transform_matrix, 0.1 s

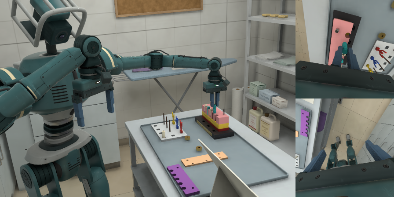R 396 -129 1229, 0 0 -100, 0 -100 0, 110. L 396 650 1005, 0 0 -100, -61 -80 0, 15. Base. Camera 1064 -689 1573, -60 73 -33, 78 62 -6
right matrix: 1.000 0.000 0.000 0.396 0.000 -1.000 0.001 -0.129 0.000 -0.001 -1.000 1.229; gripper: 0.110
left matrix: 0.796 -0.605 0.004 0.396 -0.605 -0.796 0.000 0.650 0.003 -0.002 -1.000 1.005; gripper: 0.015
base: 0.000 0.000 0.000

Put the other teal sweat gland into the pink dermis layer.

right matrix: 1.000 0.000 0.000 0.396 0.000 -1.000 0.000 -0.128 0.000 0.000 -1.000 1.229
left matrix: 0.796 -0.606 0.003 0.396 -0.606 -0.796 -0.002 0.649 0.003 0.000 -1.000 1.004; gripper: 0.009
